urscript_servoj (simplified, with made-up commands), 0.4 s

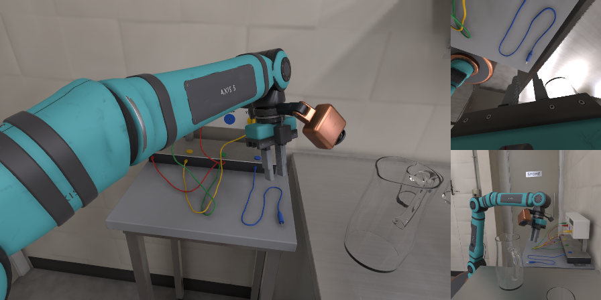R joints 5 10 82 -16 95 113, 725 -117 1033, -13 -26 -96, 88 -47 1, 26. Camera 228 -247 1374, 77 40 -50, 48 -88 3
servoj([0.0834, 0.1660, 1.4300, -0.2777, 1.6534, 1.9739])
rq_move(195)

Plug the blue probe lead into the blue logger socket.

servoj([0.1718, 0.2076, 1.4881, -0.1860, 1.6739, 2.4696])
